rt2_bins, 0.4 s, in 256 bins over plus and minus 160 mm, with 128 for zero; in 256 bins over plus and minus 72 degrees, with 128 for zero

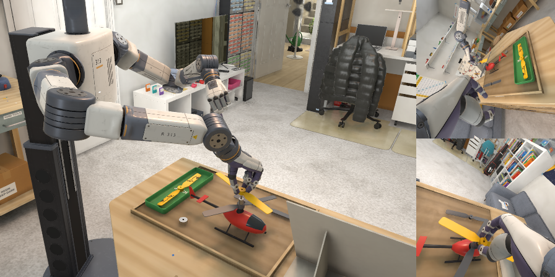R 635 -294 972, 0 0 -100, 78 62 0, 14, tips 15 32 125, 24 60 125, 6 62 125, -10 43 56, -22 42 51. L 524 91 1020, 40 -13 -91, -11 98 -19, 16, tips 15 -25 124, 15 -69 125, 7 -43 73, -10 -41 65, -21 -39 59. Base. Camera 669 -1157 1521, -14 90 -42, 99 16 3

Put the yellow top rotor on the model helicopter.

0 128 128 125 128 128 128 255 128 128 128 128 128 128 128 128 128 128 128 128 128 128 128 128 128 128 128 128 128 212 128 128 128 128 128 128 128 128 128 128 128 128 128 128 128 128 128 128
